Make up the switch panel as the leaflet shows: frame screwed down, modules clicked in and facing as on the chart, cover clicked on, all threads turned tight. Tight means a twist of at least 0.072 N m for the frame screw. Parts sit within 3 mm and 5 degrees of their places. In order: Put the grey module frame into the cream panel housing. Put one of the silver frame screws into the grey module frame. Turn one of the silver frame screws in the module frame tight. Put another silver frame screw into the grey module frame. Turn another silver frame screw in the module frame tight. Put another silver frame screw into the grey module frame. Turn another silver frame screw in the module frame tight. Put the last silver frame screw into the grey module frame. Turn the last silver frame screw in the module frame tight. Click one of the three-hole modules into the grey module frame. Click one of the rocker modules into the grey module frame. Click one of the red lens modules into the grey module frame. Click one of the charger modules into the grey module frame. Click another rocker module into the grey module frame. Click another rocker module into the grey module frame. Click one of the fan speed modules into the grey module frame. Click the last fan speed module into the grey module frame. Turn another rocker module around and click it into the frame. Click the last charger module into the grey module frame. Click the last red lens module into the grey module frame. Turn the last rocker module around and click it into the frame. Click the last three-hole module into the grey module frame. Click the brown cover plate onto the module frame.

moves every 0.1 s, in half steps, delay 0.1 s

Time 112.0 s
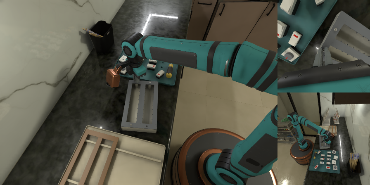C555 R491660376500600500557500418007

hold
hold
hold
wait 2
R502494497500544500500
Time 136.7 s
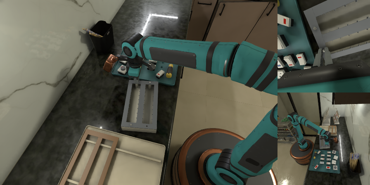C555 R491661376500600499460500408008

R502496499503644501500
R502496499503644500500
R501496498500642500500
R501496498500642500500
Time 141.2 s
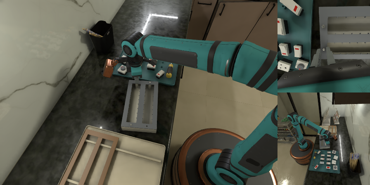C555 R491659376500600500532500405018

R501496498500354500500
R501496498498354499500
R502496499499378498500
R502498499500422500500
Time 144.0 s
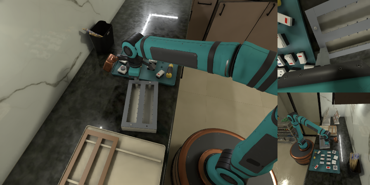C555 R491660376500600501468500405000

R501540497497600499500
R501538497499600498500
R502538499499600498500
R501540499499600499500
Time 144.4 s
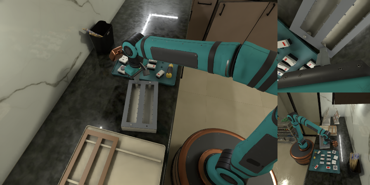C555 R491660376499600500422500437000

R501540498498600499500
R501538498498600499500
R501540498499600497500
R500540498498600498500
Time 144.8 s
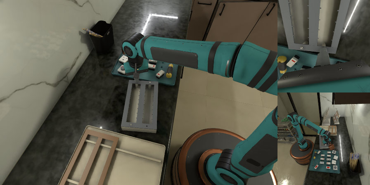C555 R491660376499600501401499488000

R500538498498600498500
R502538500498600498500
R502540500498600499500
R502540499499600498500
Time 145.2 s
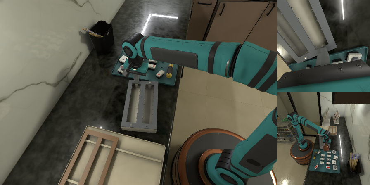C555 R491660376499600501410499543000

R502540499499600498500
R502538499499600498500
R501538499499600499500
R501540498497600498500
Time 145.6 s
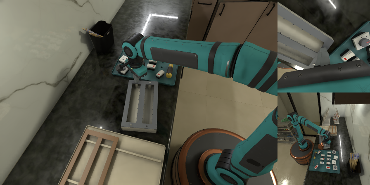C555 R491660376499600501447498585000

R503540499496600498500
R503540499496600499500
R502540498498594500500
R502538498498586498500
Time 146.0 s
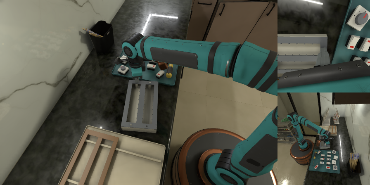C555 R491660376499600501500499600000

R502538498498572498500
R502540500498554498500
R502540499498536499500
R502540499497520499500
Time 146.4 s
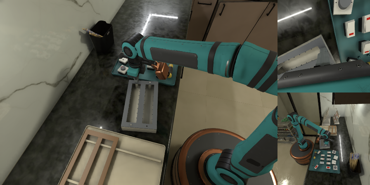C555 R491660376499600501538499592000

hold
hold
hold
R502504499
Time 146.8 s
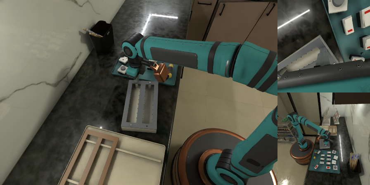C555 R491660376499600501544500590000

hold
R502492499
R504480498500500500518
R504476498
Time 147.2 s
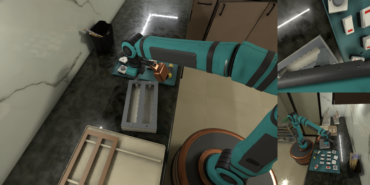C555 R491660376500600500544500590001

hold
hold
hold
hold
R501498497500454500500
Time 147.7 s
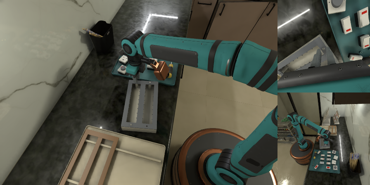C555 R491657376500600500544500590018

R501502497500410500500
R501504497500372500500
R501504498500360500500
R502504498500356500500
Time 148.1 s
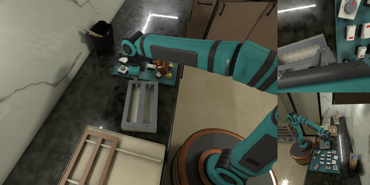C555 R491658376500600500497500600018

R500504498500356500500
R501502498502356501500
R501500498502356501500
R501498499501356501500
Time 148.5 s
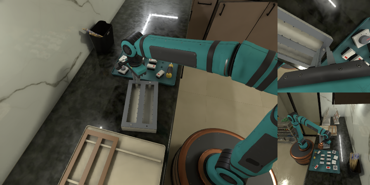C555 R491659376501600500425501567018

R502498499501356502500
R502498499501356502500
R502496500500356502500
R502496498500356500500
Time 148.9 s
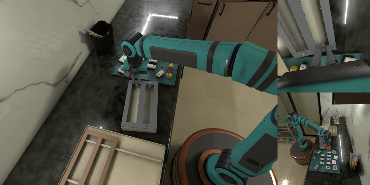C555 R491659376500600500400500491018

R502496498500356500500
R501498498500356500500
R501498498499358502500
R501498499499358501500
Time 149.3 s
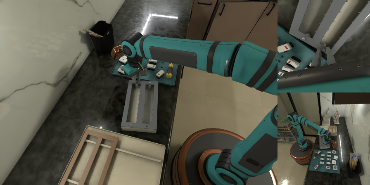C555 R491659376500600500438501421018

R503496498498356501500
R502496499500356500500
R502496498500356500500
R502498498500356500500
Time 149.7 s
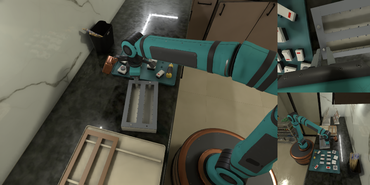C555 R491659376500600500514500401018

R502498499500356500500
R503498499500356500500
R501496498498356499500
R502496499499356498500
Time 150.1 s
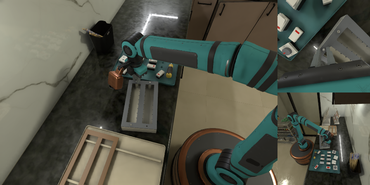C555 R491659376500600501582501443018

R501496497499356498500
R501498497500356500500
R502498498500356500500
R502498498500378500500
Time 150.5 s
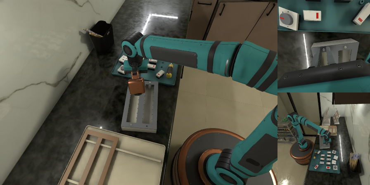C555 R491659376500600500598500520018

R501496498500420500500
R501496498
hold
hold
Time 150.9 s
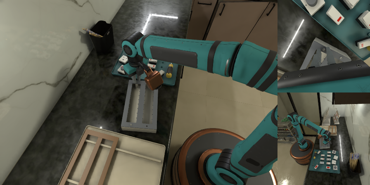C555 R491659376499600500579501561018

hold
R501498498501500498482
hold
hold
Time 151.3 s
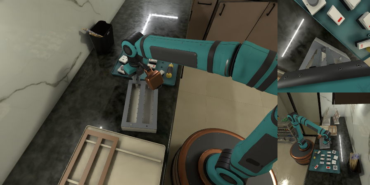C555 R491659376500600500579500561000

R501500498
R501504498500504500500
R501510498500528500500
R502514497500560500500
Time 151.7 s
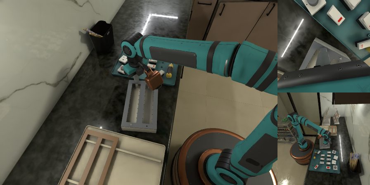C555 R491660376500600500581500559000

R502516497500584500500
R502522497499596502500
R503526497499600502500
R503532497500602500500
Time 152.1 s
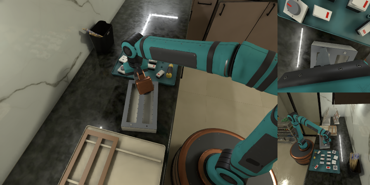C555 R491660376499600501599500513000

R502534498498602500500
R502536498498600500500
R502538498498600500500
R501538498498600499500
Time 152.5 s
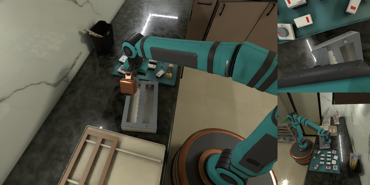C555 R491660377499600501591501458000

R501538497497600499500
R501538497497600499500
R500538497500600500500
R500540497500602500500
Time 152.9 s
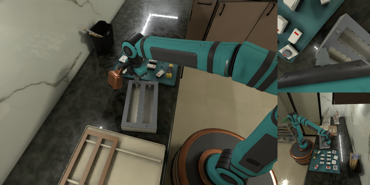C555 R491660377500600500554501416000

R499540497500602500500
R499540497498602499500
R501540498498600499500
R500540498498600500500
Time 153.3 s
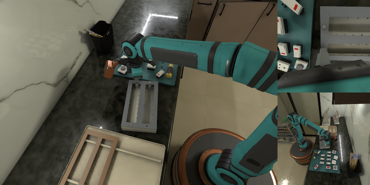C555 R491660376500600501501501400000

R500540498498602500500
R500540498498602500500
R499540498500602500500
R499540498499602498500
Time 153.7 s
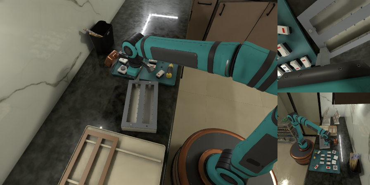C555 R491660376499600500447500415000

R498540497499602498500
R497540497499602498500
R497540497500602500500
R497540498500602500500
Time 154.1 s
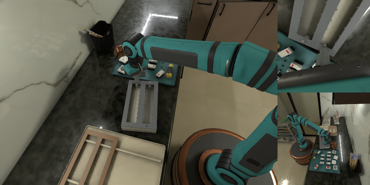C555 R492660376500600500410500457000

R496540498500602500500
R496540499500602500500
R496540499498602500500
R496540498498602500500
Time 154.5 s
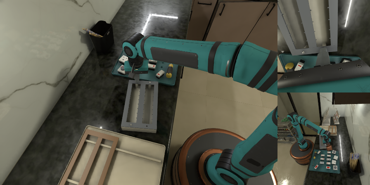C555 R492660376500600501401500512000

R496540498498602500500
R496540499500600500500
R497540499500600500500
R497540499499600498500
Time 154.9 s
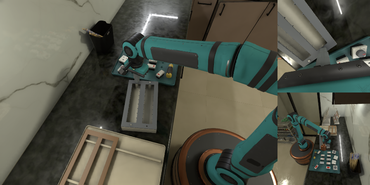C555 R492660376499600501423499563000

R497540500499602498500
R497540500499602499500
R497540501498602499500
R497540501498602499500
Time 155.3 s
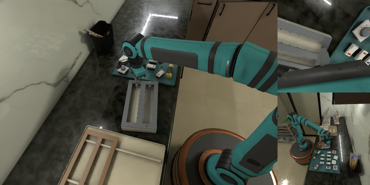C555 R492660376500600501469499595000

R497540501498602499500
R498540502500594500500
R496540502500584500500
R496540500500566500500
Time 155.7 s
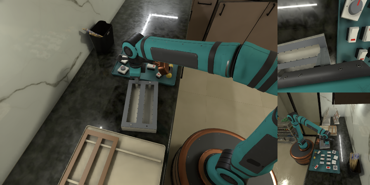C555 R492660376500600501521499598000

R496540501498550500500
R498540501498532501500
hold
hold
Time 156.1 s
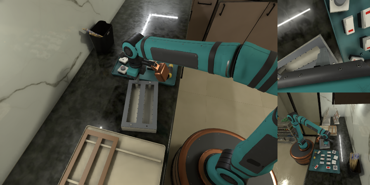C555 R491660376499600501543500590000

hold
R498540501499502498500
hold
hold
hold
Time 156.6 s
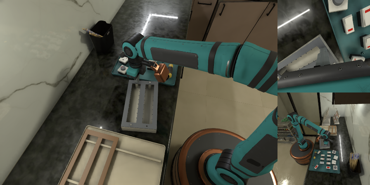C555 R491660376500600501544500590000

R498504501
hold
R498492501
R498480501501500502522
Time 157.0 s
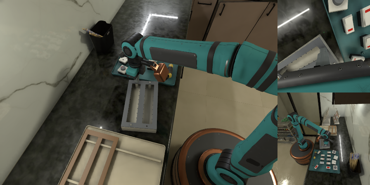C555 R491660376501600500544500590000

R500478500
R504478498
hold
hold
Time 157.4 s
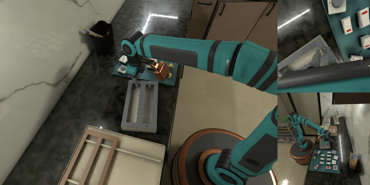C555 R491658376500600500544500590022

hold
R512484512
R525472528500496500500
R545470556500478500500
R562480577500454500500
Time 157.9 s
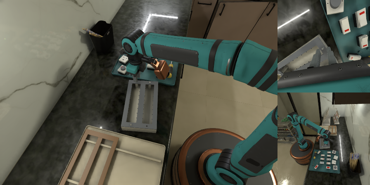C555 R493655379500600500543500590022

R566490582500430500500
R564496579500412500500
R557496570502402499500
R553498566502398500500
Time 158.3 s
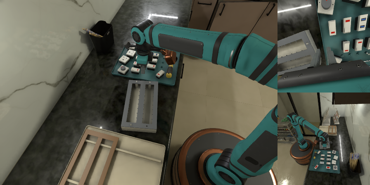C555 R503654392499600499506501600022

R551498565502398500500
R551498563502398500500
R551498564503398499500
R552498563503398499500
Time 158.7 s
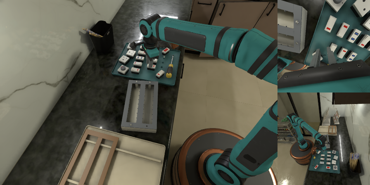C555 R511654403499600499450500587022

R551498563503398499500
R553498564500398500500
R552496563500398500500
R553498564500398500500
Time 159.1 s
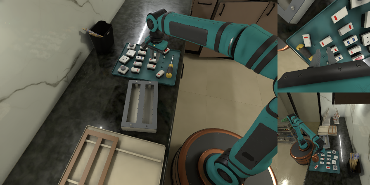C555 R519654413500600499411500545022

R554498566503398501500
R555500568502402501500
R556504570502420502500
R554512568502440500500
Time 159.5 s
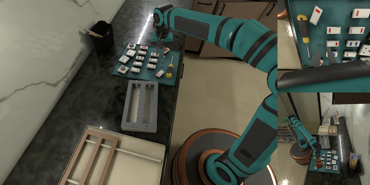C555 R527654424500600500400500490022

R543522551500466500500
R529528532
R515520513
hold
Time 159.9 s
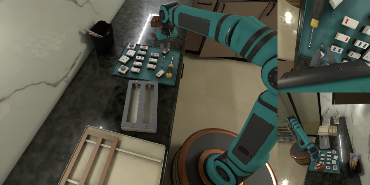C555 R534658433500600499405500470022

R502502501
hold
hold
hold
hold
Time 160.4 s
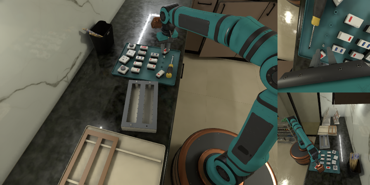C555 R534659433500600500405500470022

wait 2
R503518497
R503538497
R503552497
R501546496
R501530496
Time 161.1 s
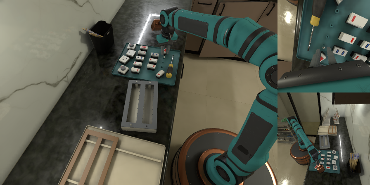C555 R534665433500600500405500470022

hold
R503502499
R503498499502498501478
hold
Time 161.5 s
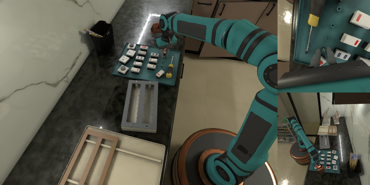C555 R534668433500600500405500470021

hold
R501498498500500500500
hold
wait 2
R503468499
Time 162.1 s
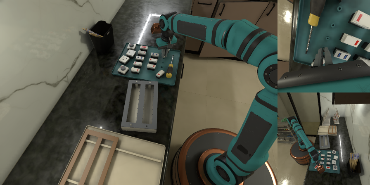C555 R534668433500600500405500470007

R500436494
R495406469500494500500
R486400437500486500500
R476422398500468500500
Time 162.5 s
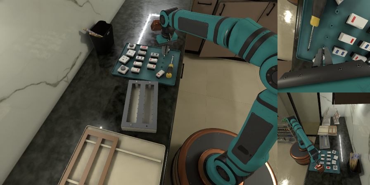C555 R534659431500600500405500468007

R466450365500448500500
R460476345500430500500
R460490336500416500500
R460496334499410502500
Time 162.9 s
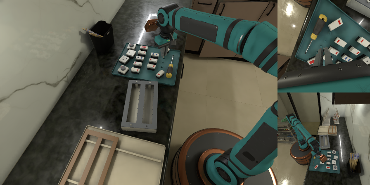C555 R528651410500600501418501442007

R460498332497406500500
R458500332497406500500
R459500332497406500500
R459500333498406501500
